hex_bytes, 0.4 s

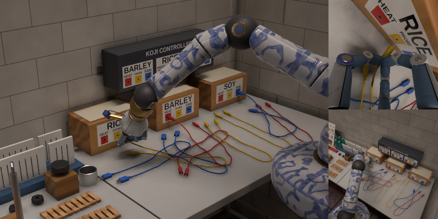R -134 702 1437, -30 80 52, 56 -29 77, 1, tips 0 -9 133, 5 2 130, -6 8 132. Base. Camera 1548, -1 38 92, 100 1 0

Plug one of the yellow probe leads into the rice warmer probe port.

85B81584B800800800FFF800800800800800800800800800800800800
